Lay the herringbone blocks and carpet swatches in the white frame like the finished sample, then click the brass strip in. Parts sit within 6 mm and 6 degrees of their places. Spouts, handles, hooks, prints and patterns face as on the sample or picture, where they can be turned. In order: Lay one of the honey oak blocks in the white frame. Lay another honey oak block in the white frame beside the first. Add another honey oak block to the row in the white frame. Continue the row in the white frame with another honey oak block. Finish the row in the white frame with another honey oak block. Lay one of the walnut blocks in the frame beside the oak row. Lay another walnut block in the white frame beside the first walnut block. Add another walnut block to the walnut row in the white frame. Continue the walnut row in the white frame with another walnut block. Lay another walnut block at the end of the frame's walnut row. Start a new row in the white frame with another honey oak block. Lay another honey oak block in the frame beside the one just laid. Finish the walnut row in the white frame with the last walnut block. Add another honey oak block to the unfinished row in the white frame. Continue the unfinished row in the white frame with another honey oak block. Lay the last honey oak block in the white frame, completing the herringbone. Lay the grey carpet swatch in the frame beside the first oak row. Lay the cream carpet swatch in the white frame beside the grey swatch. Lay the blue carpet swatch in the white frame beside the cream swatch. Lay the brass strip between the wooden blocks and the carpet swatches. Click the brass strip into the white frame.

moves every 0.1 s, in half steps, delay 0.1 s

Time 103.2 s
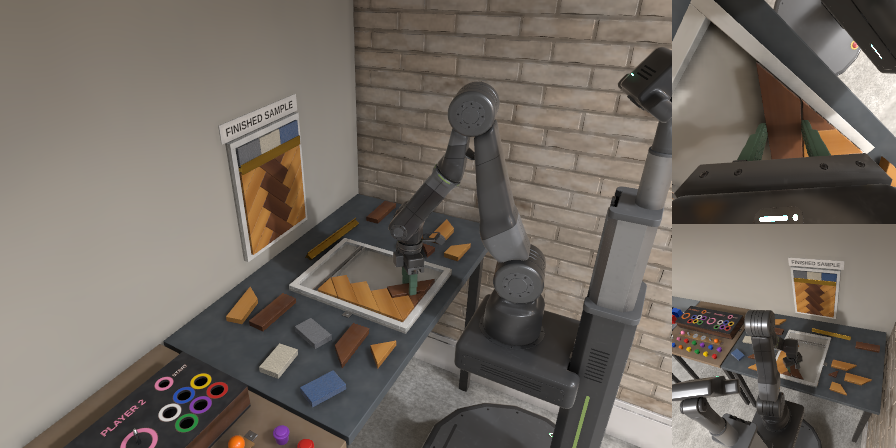C530 R542731554501600494521494403049e571590529

hold
hold
hold
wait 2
R500480500
R498462500
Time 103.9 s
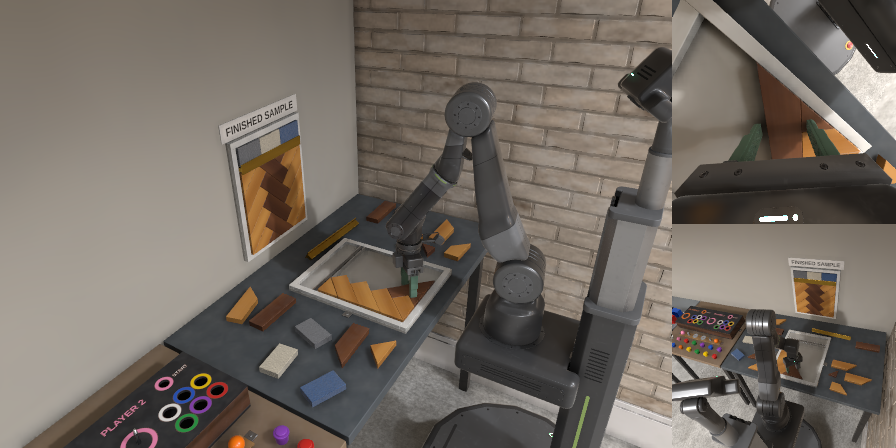C530 R542732554501600492521492403064e571590530

R479462497500496500500
R455474492502490500500
R421482484504482499500
R394486480504476501500
R382492479504474501500
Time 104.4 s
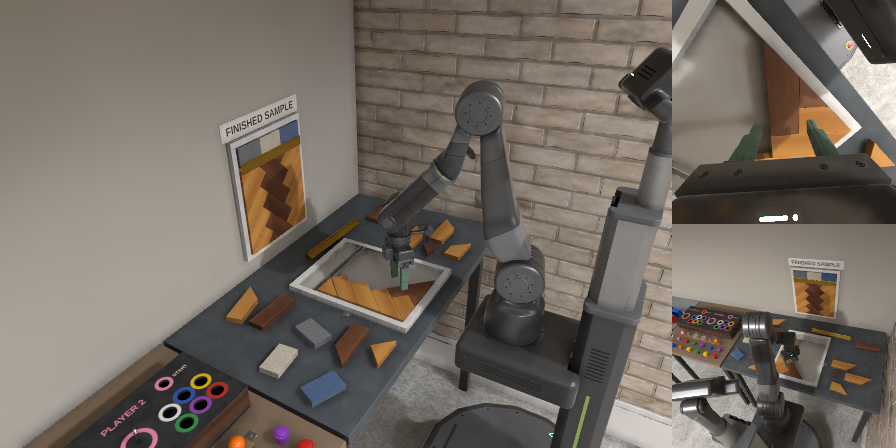C530 R532724552502600493529493404064e573589525

R378498480506474501500
R378500478506474503500
R378500478504472503500
R378500478503472504500
R378500478503474504500
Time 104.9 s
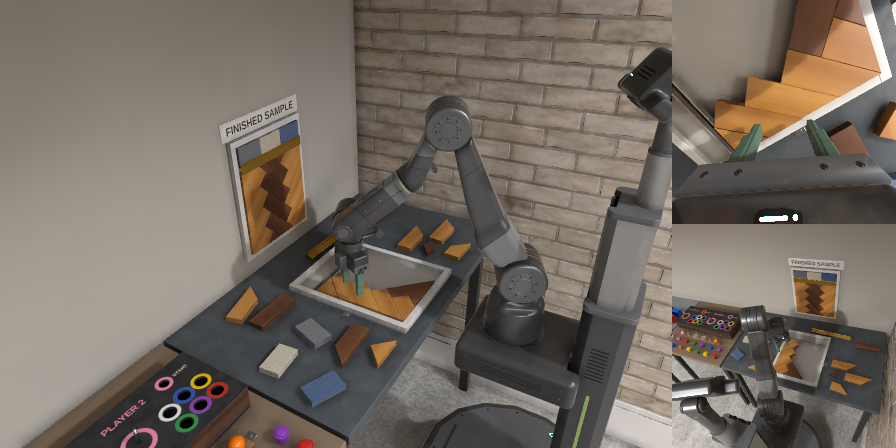C530 R498723546502600499552498415064e555596522

R378498478500474502500
R378500480498472502500
R380506480498472502500
R382512479500474502500
R392518480500476502500
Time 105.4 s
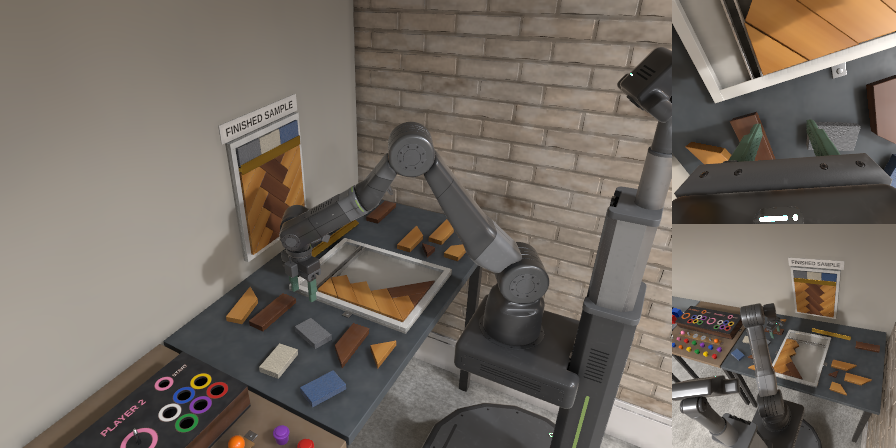C530 R463724540501600500573499432064e535610520

R409522484500480502500
R442520492500486502500
R473514495
R492506499
R500504500500498500500
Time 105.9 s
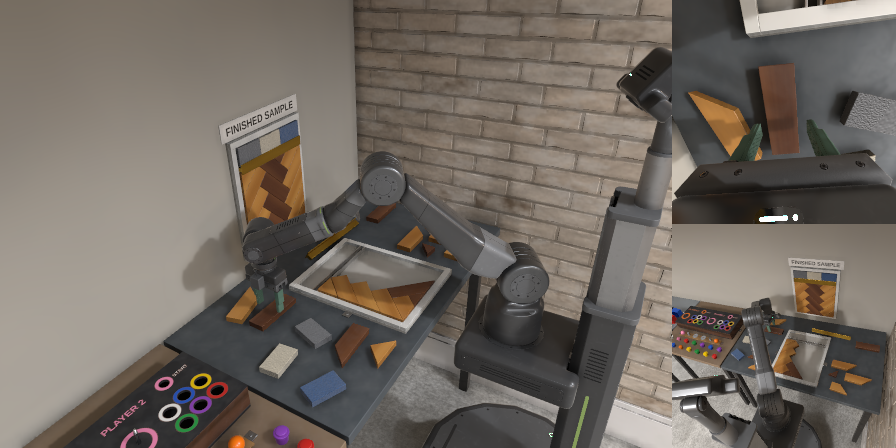C530 R442729536500600500583500444064e521625518

hold
hold
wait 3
R504496501
hold
hold
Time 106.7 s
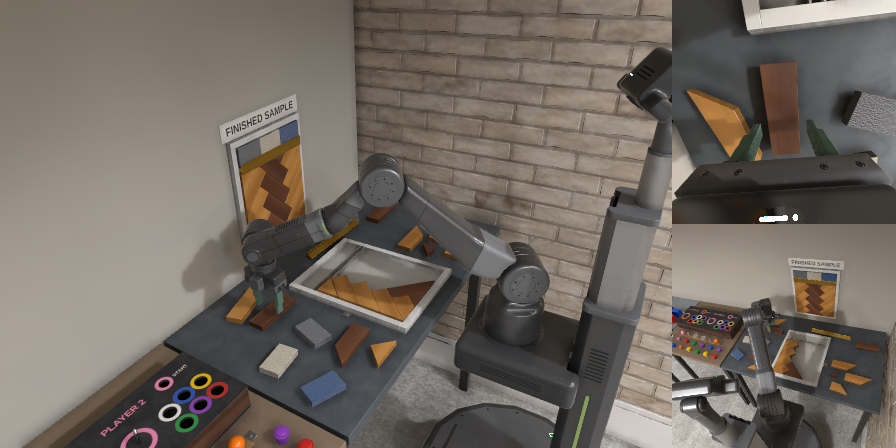C530 R442730536501600500583500445064e520625518

hold
R502508502
R501518504498502500500
R501522504
R502518502
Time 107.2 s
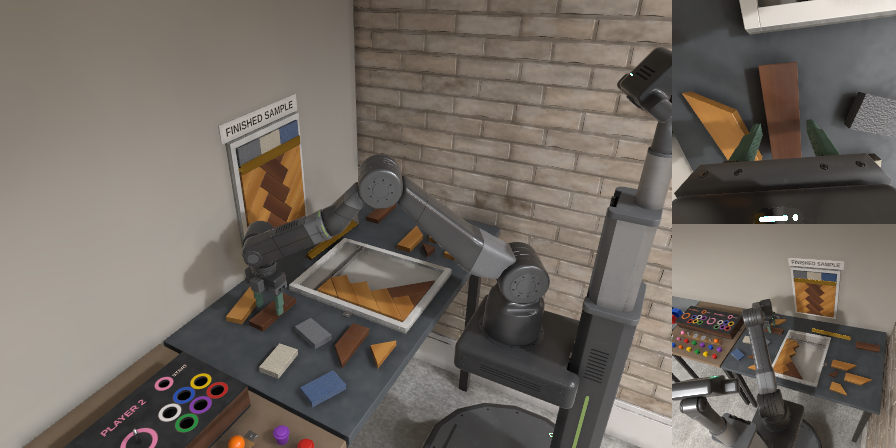C530 R442732537501600500583499444064e519626518

hold
R502500500
R502498500500500502481
hold
hold
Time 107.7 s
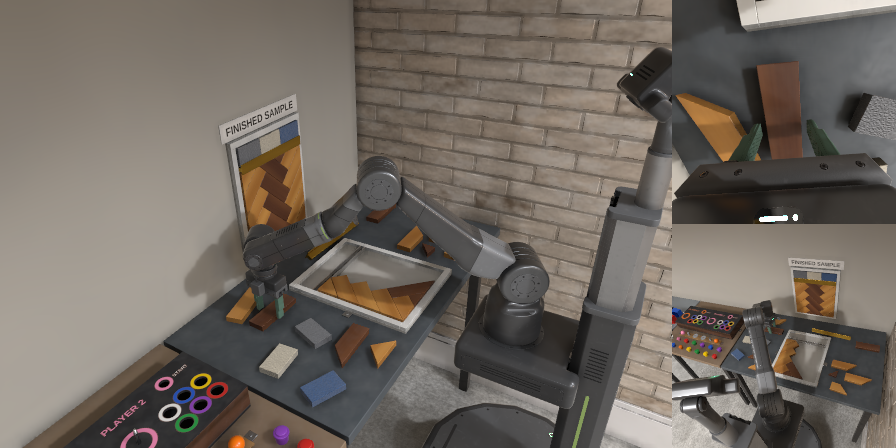C530 R442735537500600500583500444064e519627518

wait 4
R502498500500500500495
hold
hold
R502474502
R504452503
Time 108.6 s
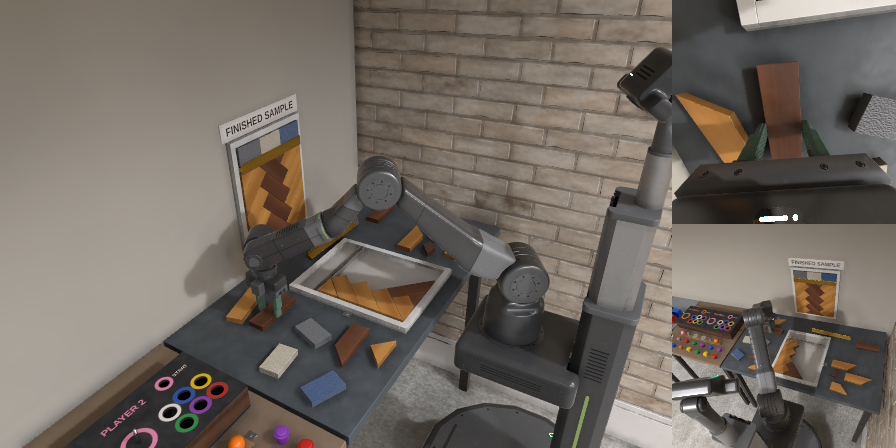C530 R442734537500600500583500444049e519627518

R521446507500504500500
R542452513500510500500
R571462521500518500500
R595472530500524500500
R605484534500526500500
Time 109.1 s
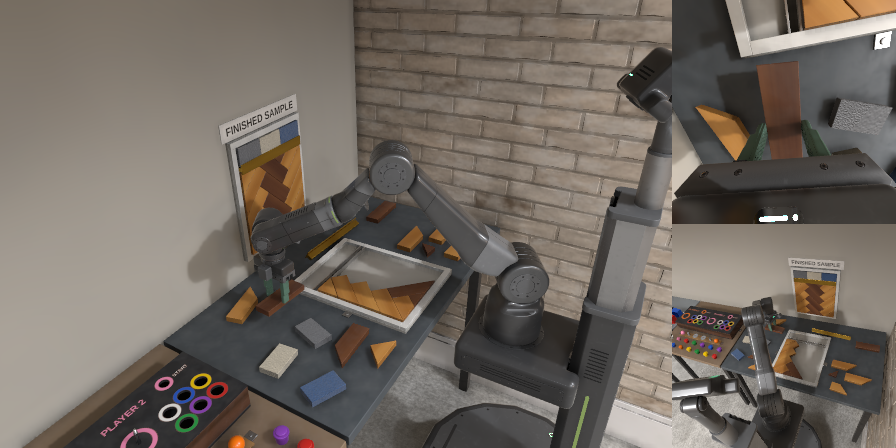C530 R451723540500600500578500438049e528616519

R609494534500526498500
R609498534502528498500
R609498534502528498500
R609498534500526500500
R609498534500526500500
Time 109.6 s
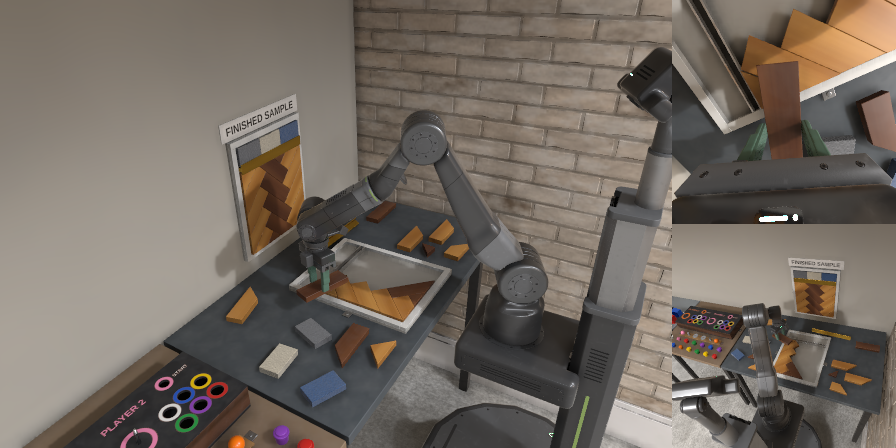C530 R480721549500600500559500419049e546602523

R609496534500528500500
R609498534500528498500
R609502532500526498500
R607508532502526500500
R597512530502524500500
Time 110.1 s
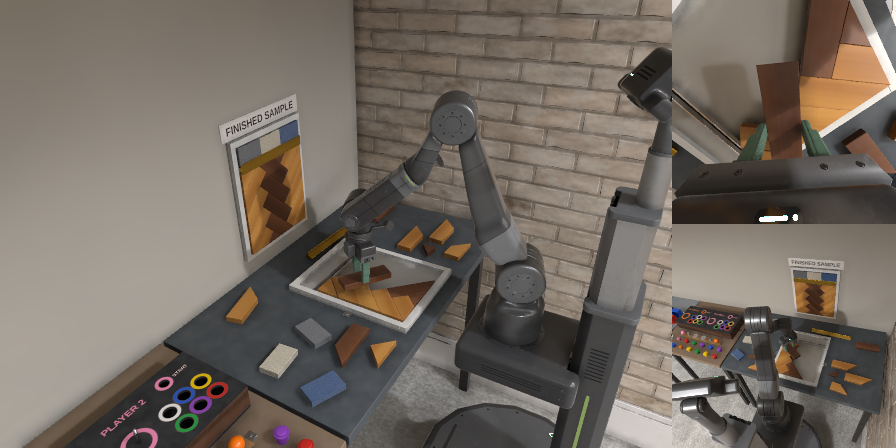C530 R510721558500600499536499407049e563593527

R582514525500520498500
R555512517500514498500
R527508508
R510506501
hold
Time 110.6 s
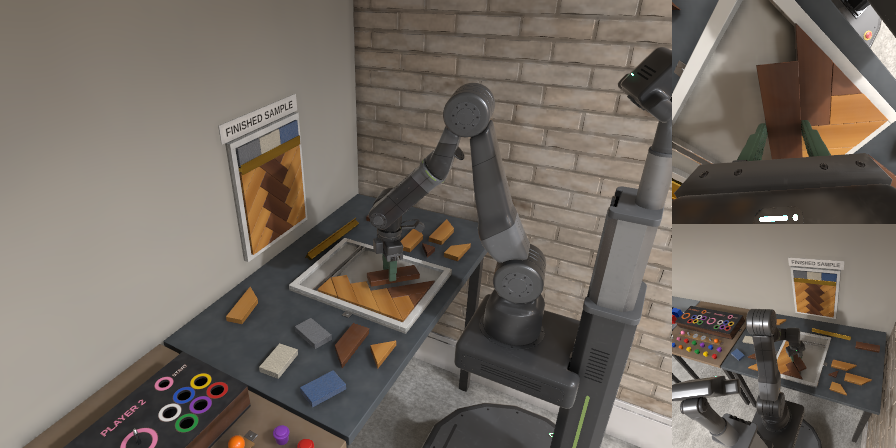C530 R529725564500600500521500402049e570591530

R500500500
R500498500500502500500
hold
hold
hold
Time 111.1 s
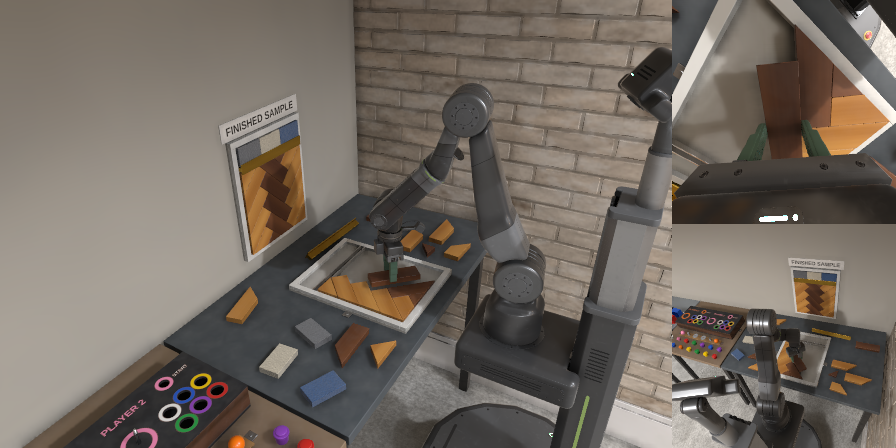C530 R529725564501600500520500402049e569591530

hold
R500500500
R500500498
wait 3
R500508502500498502500
R500516502
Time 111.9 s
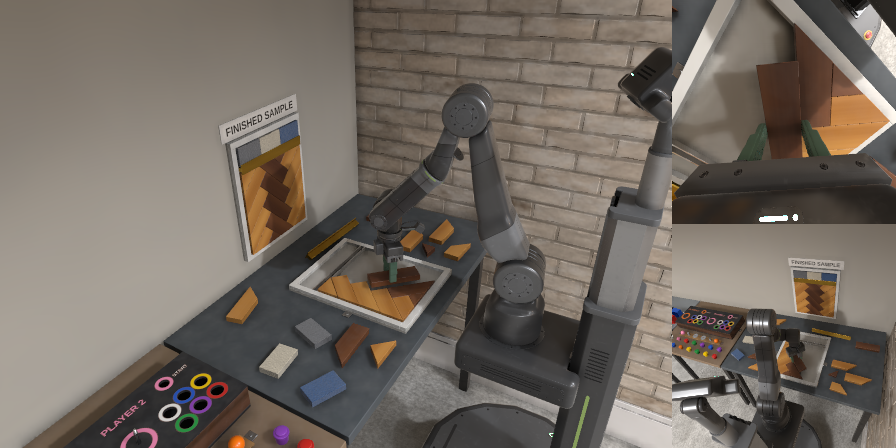C530 R529725564500600500520500402049e569591530

R500520500
R500520500498500500500
R500516498490500499500
R497512496483500496515
R497506496488500498500
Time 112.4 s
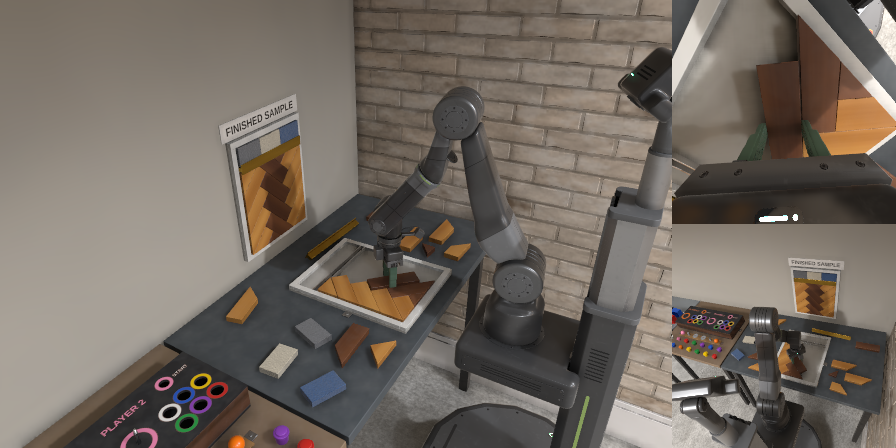C530 R528731564500600497521497402049e564593533

hold
R502498498
hold
hold
hold
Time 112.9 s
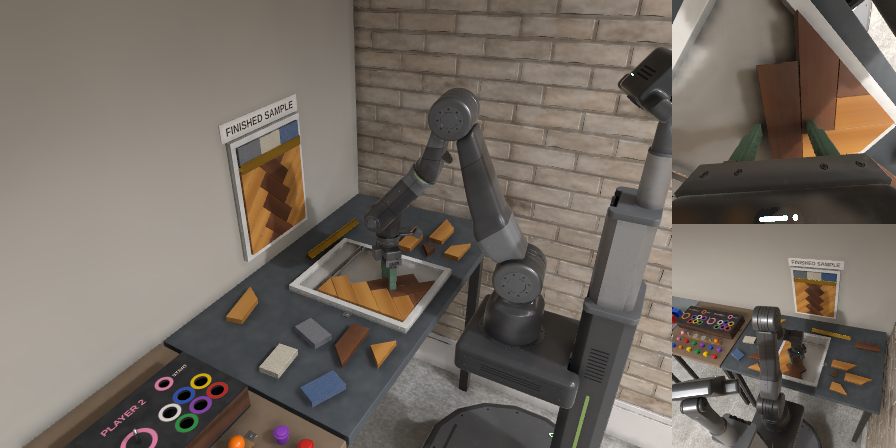C530 R528732564501600491521491403064e563594535

hold
R502480500
R501462504
R501464522500496500500
R502474544502490500500
R500482577504484499500
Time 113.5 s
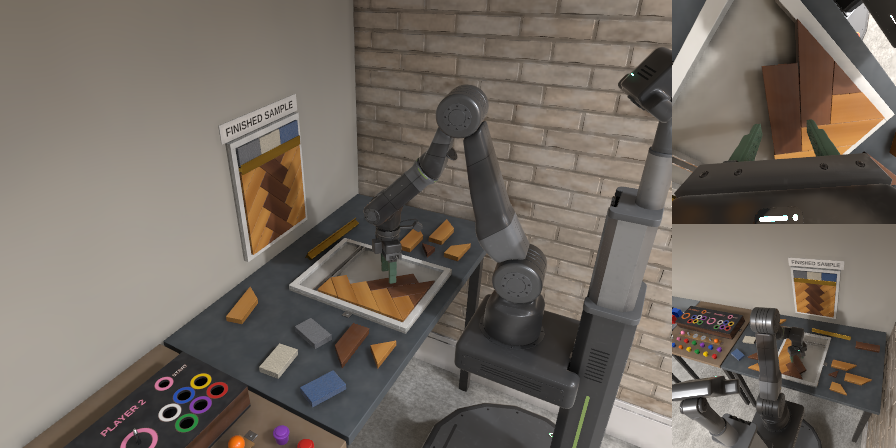C530 R528726566501600491522491403064e567592534

R500486605504480501500
R500492619504476501500
R500496621506476501500
R500498623508476501500
R500500623506474501500
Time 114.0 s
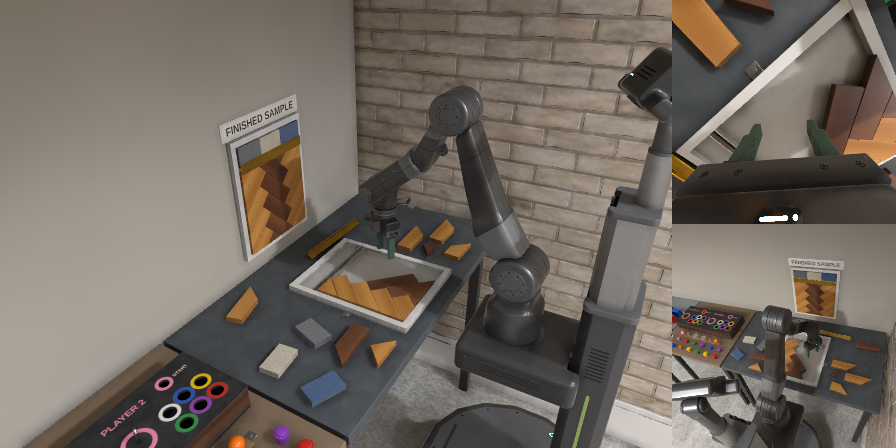C530 R528723594501600495541495409064e565596547

R500500623506474503500
R500500623506476503500
R500498621504476501500
R498498621502474500500
R498500621500474500500
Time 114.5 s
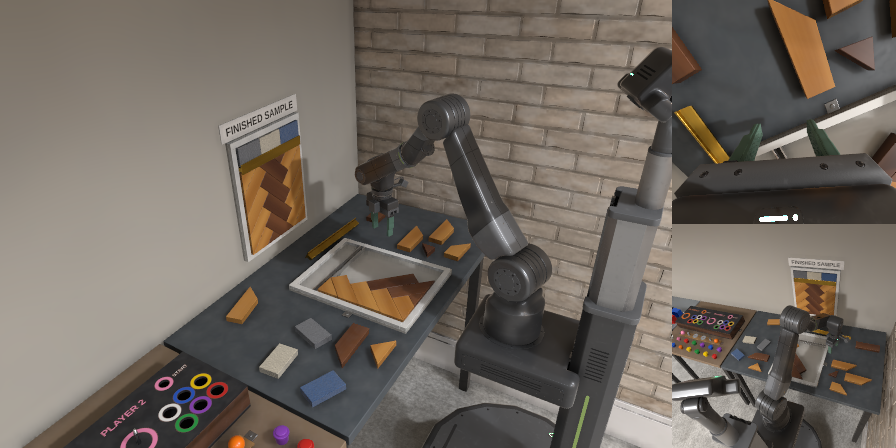C530 R527723629500600500562500421064e562606565

R500500621500476500500
R500506621502476500500
R499512617502476500500
R500518607502478502500
R500520591502482502500
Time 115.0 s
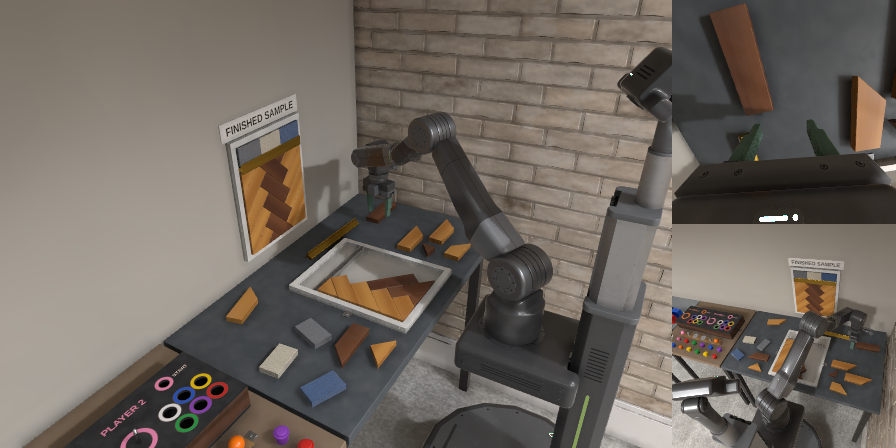C530 R527724663501600499579499438064e559625586

R500518559502488500500
R500514528502494500500
R499508508
hold
hold
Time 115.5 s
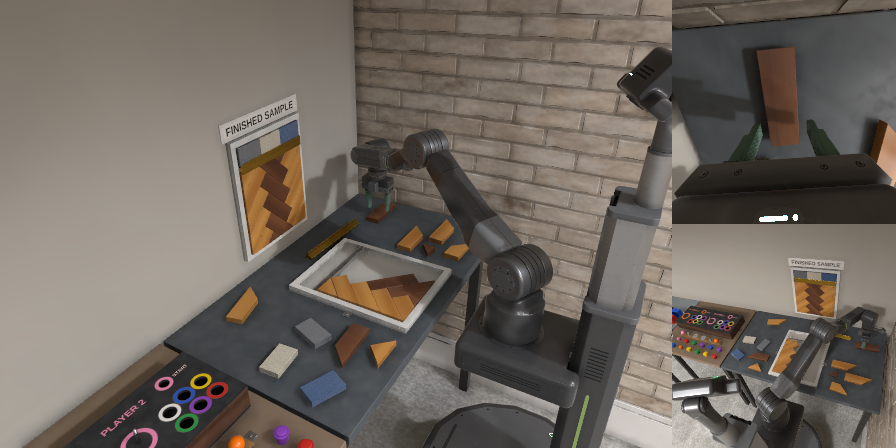C530 R527729678500600500585499447064e557639596

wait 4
R499498496
hold
hold
hold
R500506498
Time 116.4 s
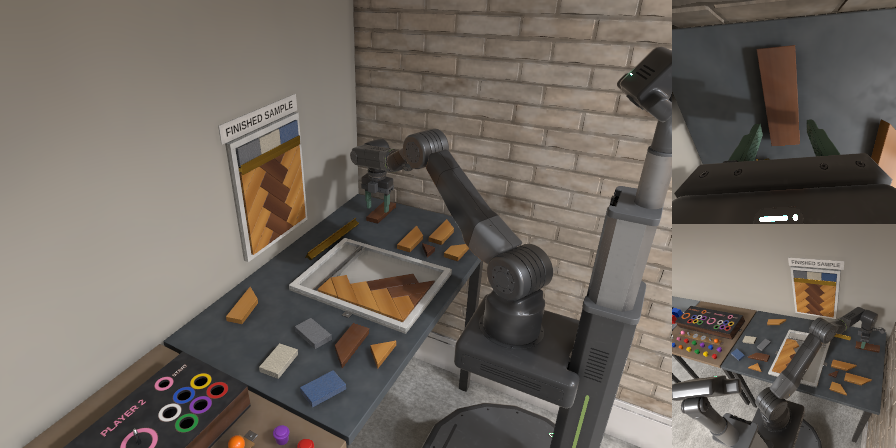C530 R527730678500600500585500447064e557638596

R500516498
R500522498
R500518498
R502508498
R502500498
